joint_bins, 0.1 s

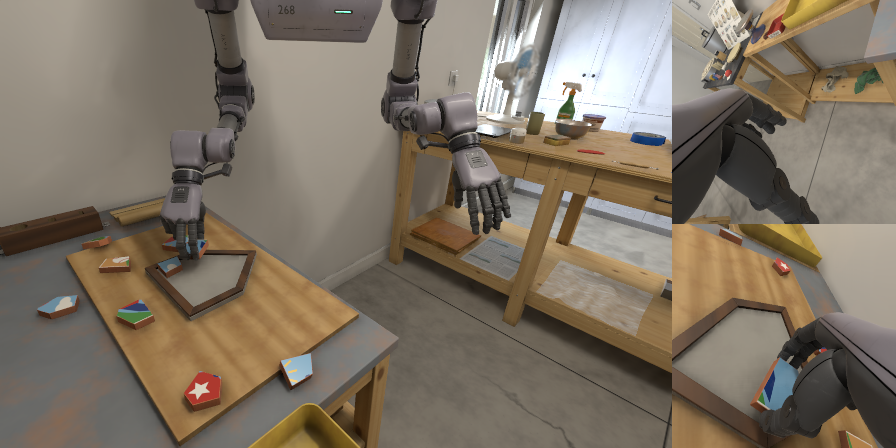R joints -37 1 118 -1 -44 1, 260 -276 68, 0 -1 -100, 100 -1 0, 58, tips 15 11 124, 24 83 125, 5 83 125, -12 43 56, -28 40 51. L joints -30 4 130 -9 -64 2, 306 321 161, -2 19 -98, -100 -2 1, 96, tips 15 12 123, 26 -105 124, 5 -106 125, -16 -106 122, -40 -102 103. Torso joints 710. Base. Camera 969 -25 485, -89 8 -46, 8 100 3

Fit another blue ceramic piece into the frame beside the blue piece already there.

128 129 126 129 129 129 113 128 128 128 128 128 128 128 128 128 128 128 128 128 128 128 128 128 128 128 128 128 255 128 128 128 128 128 128 128 128 128 128 128 128 128 128 128 128 128 128 128
